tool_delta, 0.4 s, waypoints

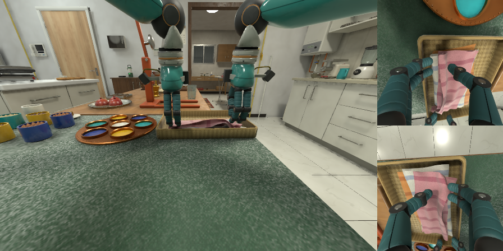R 141 119 380, 1 99 15, 1 15 -99, 29, tips 0 -23 145, 12 22 146, -12 22 147. L -41 124 366, 1 99 15, 0 -15 99, 28, tips 0 23 145, 12 -22 147, -12 -21 146. Base. Head 0 22. Camera 179, 0 38 93, 100 0 0

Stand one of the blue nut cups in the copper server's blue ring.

R505468461500500500499t500499500i500500500m500500500 L506539460501500500501t500500500i500499500m500500500 B500500500 E501499
